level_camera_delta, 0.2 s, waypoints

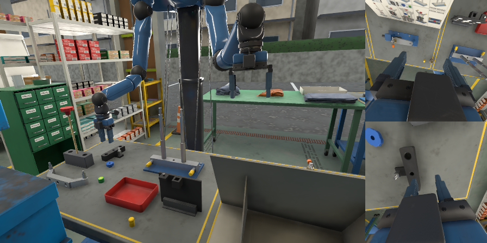R -428 410 981, 0 100 0, -92 0 38, 44. L 206 121 613, 1 99 -13, -92 6 39, 94. Base. Camera 1231, -1 31 95, 100 4 0

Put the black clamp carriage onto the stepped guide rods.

R506499497500501500500 L500500500 B500500500
